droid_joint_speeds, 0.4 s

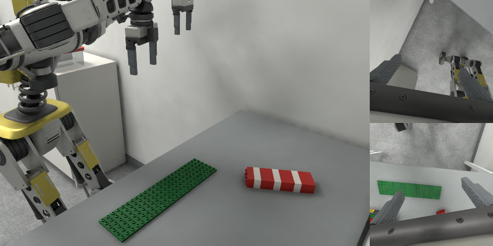R joints 108 3 -82 80 -74 101 -100, 400 59 320, 0 0 -100, 0 100 0, 110. L joints 158 71 -136 91 109 -110 15, 369 448 367, 0 0 -100, 0 -100 0, 110. Torso joints 403. Base. Camera 841 -701 570, -33 83 -46, 93 38 1

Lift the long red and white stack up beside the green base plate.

[-0.01, 0.01, 0.00, -0.01, 0.00, 0.00, -0.02, 0.00, -0.03, -0.03, 0.00, -0.03, 0.01, 0.02, -0.01, 0.00, 0.000, 0.102, -0.003, -0.110]
